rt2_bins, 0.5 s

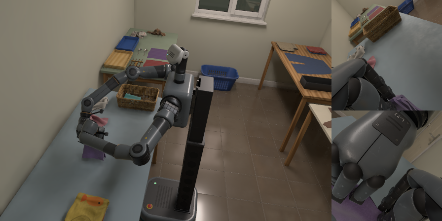R 563 232 967, 0 0 -100, 1 100 0, 0, tips 17 32 123, 24 48 124, 6 48 125, -13 47 121. L 470 229 965, -1 -1 -100, -7 100 -1, 3, tips 16 -32 124, 24 -50 125, 6 -53 125, -13 -48 121. Base. Camera -17 1423 2098, 7 -82 -57, -98 -15 9

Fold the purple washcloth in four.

0 128 128 128 129 128 128 255 128 128 128 128 128 128 128 128 128 128 128 128 128 128 128 128 127 128 255 128 128 128 128 128 128 128 128 128 128 128 128 128 128 128
